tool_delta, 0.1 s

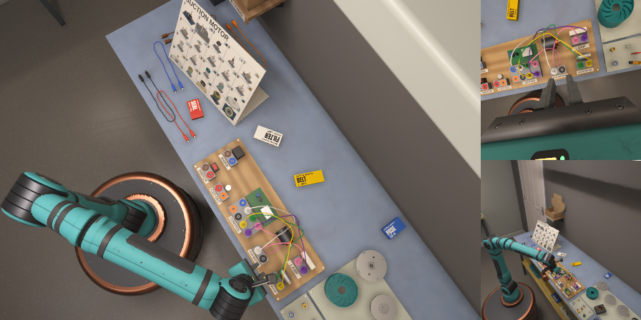R 43 1047 -96, 34 91 22, 54 0 -84, 22. Base. Camera 1268, -1 97 23, 100 1 0

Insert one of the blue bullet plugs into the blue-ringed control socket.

R501500501500500500500 B529549501
